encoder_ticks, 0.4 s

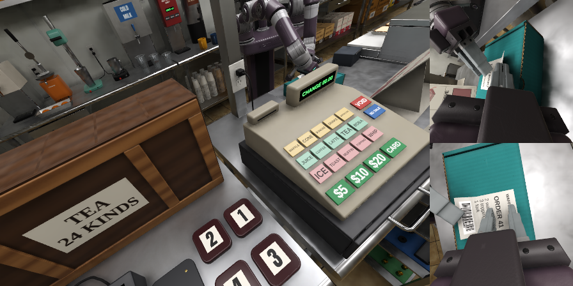R joints -2 65 5 60 -140 -64 60, 574 -41 96, -11 58 -81, 99 17 -1, 26. L joints -19 19 72 81 -22 -60 -62, 490 -40 100, 71 -60 -37, -52 -10 -85, 0. Torso joints 727. Base. Camera 1324 -667 579, -75 5 -66, 26 94 -22
2024,2783,2102,2727,458,1325,2729,26,1826,2262,2862,2968,1796,1361,1343,0,727,0,0,2048

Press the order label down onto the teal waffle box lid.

2024,2797,2103,2718,461,1331,2724,26,1827,2264,2860,2966,1794,1363,1344,0,727,0,0,2048
